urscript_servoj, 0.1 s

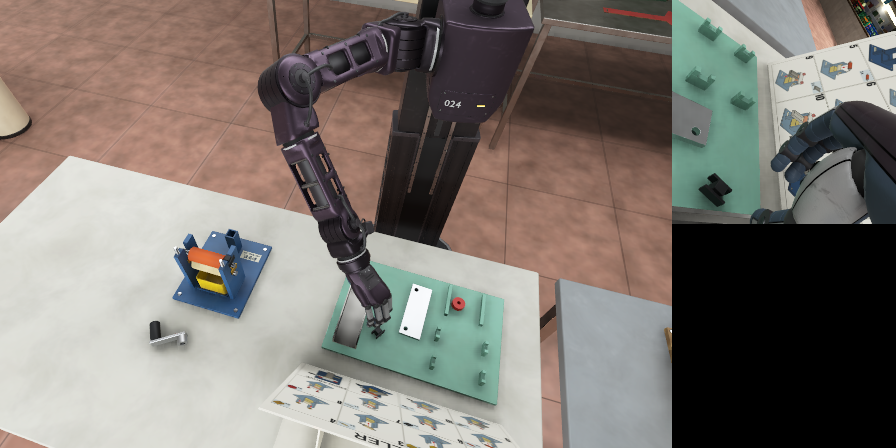R joints 104 43 -147 97 -17 -3 107, 538 -175 109, 17 0 -99, 65 75 11, 30, tips 13 18 104, 18 60 105, 3 61 105, -11 61 102, -23 62 92. Torso joints 759. Base. Camera 891 -237 860, -60 -4 -80, -9 100 3
servoj([1.8208, 0.7450, -2.5649, 1.6843, -0.2939, -0.0545, 1.8756])
rq_move(161)
set_thumb([0.013, 0.018, 0.104])
set_index([0.018, 0.060, 0.105])
set_middle([0.003, 0.061, 0.105])
set_ring([-0.011, 0.061, 0.102])
set_little([-0.023, 0.062, 0.092])
set_torso([0.759])
set_base([0.000, 0.000, 0.0000])

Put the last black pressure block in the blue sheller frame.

servoj([1.7993, 0.6414, -2.5822, 1.6470, 0.2583, -0.1039, 1.4192])
rq_move(162)
set_ring([-0.011, 0.060, 0.102])
set_little([-0.023, 0.063, 0.092])
set_base([0.000, 0.000, 0.0006])
